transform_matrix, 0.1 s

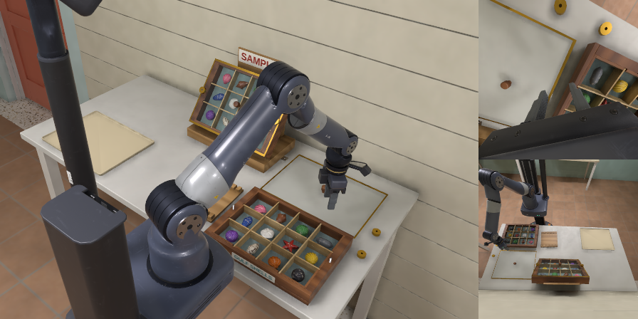R 558 -161 903, 0 0 -100, -77 -64 0, 45. Base. Camera -450 -535 1840, 64 46 -61, 60 -80 3
matrix: 0.638 -0.770 -0.002 0.558 -0.770 -0.638 0.001 -0.161 -0.002 0.001 -1.000 0.903; gripper: 0.045
base: 0.000 0.000 0.000

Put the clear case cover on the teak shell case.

matrix: 0.753 -0.658 -0.004 0.583 -0.658 -0.753 0.000 -0.149 -0.002 0.003 -1.000 0.902
